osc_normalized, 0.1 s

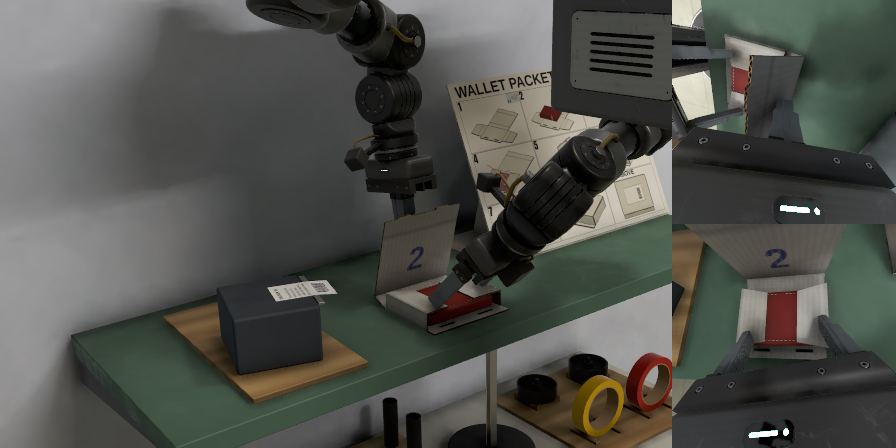R 389 69 41, 68 12 -72, 19 -98 1, 90. L 491 83 88, -18 0 -98, 98 -1 -18, 0. Camera -484 818 505, 81 -51 -30, -55 -84 -5

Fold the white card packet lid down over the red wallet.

[0.000, 0.000, 0.000, 0.000, 0.000, 0.000, -0.65, -0.040, 0.001, -0.003, 0.000, 0.000, 0.000, 1.00]
